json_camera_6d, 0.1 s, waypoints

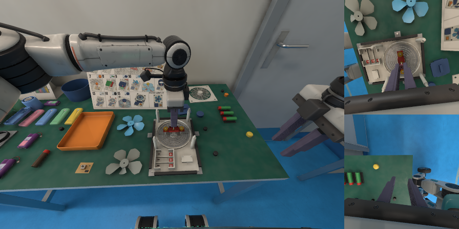R 328 90 340, 0 69 72, -12 71 -69, 40. L 7 30 462, 0 70 72, -3 -72 70, 12. Base. Head -1 46. Camera 444, 0 -70 -72
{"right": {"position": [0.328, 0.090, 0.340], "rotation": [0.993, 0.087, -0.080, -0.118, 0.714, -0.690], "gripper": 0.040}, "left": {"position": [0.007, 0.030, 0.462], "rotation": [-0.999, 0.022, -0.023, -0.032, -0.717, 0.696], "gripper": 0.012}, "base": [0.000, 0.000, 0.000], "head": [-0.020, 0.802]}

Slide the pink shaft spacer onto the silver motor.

{"right": {"position": [0.328, 0.090, 0.340], "rotation": [0.994, 0.081, -0.075, -0.110, 0.715, -0.690], "gripper": 0.040}, "left": {"position": [0.007, 0.036, 0.469], "rotation": [-0.999, 0.027, -0.018, -0.031, -0.717, 0.697], "gripper": 0.000}, "base": [0.000, 0.000, -0.001], "head": [-0.011, 0.802]}
